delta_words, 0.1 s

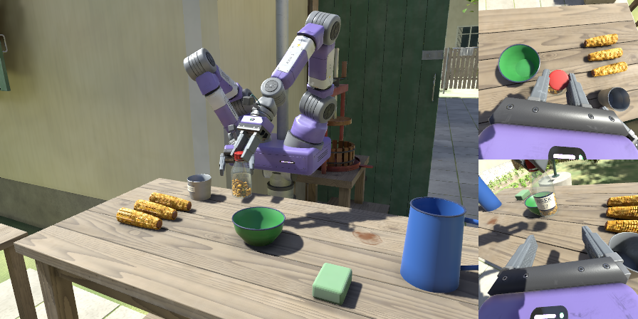R -22 349 1123, -6 34 -94, -100 0 6, 88. L -5 259 977, -48 74 -47, -68 2 73, 35. Camera 1252, -1 27 96, 100 4 0

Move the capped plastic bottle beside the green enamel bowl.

R right 0 L right 16 up 20 near 33 tipaway 1 ccw 6 close 5
